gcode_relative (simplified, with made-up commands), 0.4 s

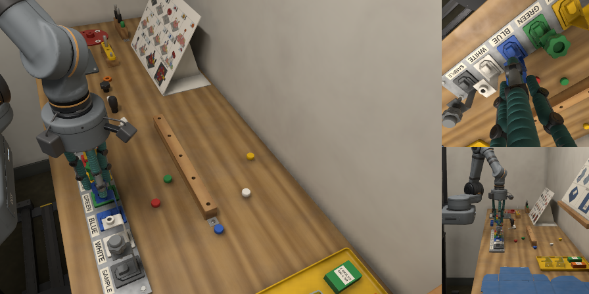R 312 -34 142, 0 0 -100, -10 99 0, 31. Base. Camera 318 -529 672, 36 63 -69, 89 -46 4

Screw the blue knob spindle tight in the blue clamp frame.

G91 G1 X-0.1 Y0.0 Z-1.0 A0.2 B-0.1 C-40.4 S41.5
